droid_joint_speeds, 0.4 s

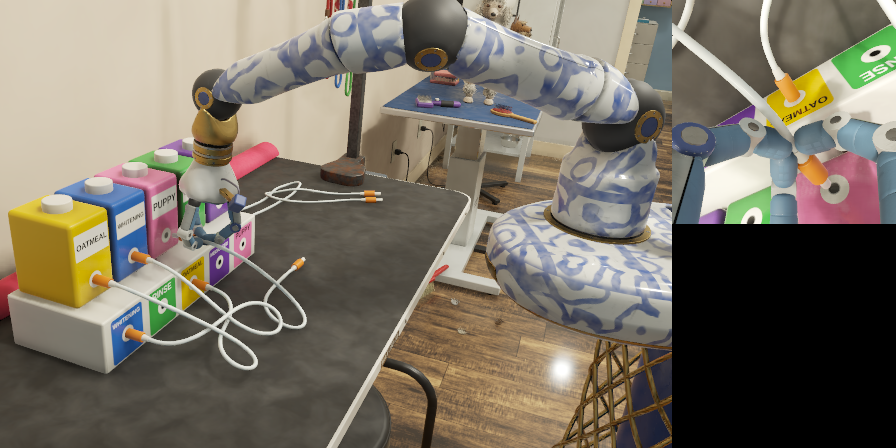R joints -18 66 -44 66 46 58 -32, 678 -46 114, 10 -3 -99, 99 8 10, 1, tips 0 -3 131, 11 10 132, -7 4 131. Torso joints 583. Base. Camera 529 910 582, -6 -91 -40, -100 4 7

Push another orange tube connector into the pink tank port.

[0.01, 0.02, 0.01, -0.01, 0.00, -0.01, 0.00, 1.00, 0.000, -0.022, 0.023, 0.026, 0.016, 0.036, -0.025, 0.014, 0.032, 0.000, 0.000, 0.000, 0.000]
